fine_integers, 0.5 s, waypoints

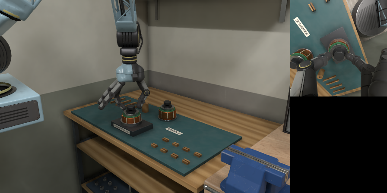R 566 15 119, -1 0 -100, -89 45 1, 43, tips 0 -34 176, 30 124 157, 0 32 178, -30 125 157. Camera -25 -826 497, 59 74 -32, 78 -63 -3
56559,1501,11877,16395,-26739,-95,4275,0,-3416,17589,3034,12432,15731,0,3189,17807,-3034,12479,15669

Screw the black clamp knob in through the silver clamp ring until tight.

56497,1568,11857,17241,-26209,-101,4306,0,-3491,17578,3034,12395,15769,0,3252,17802,-3034,12471,15678
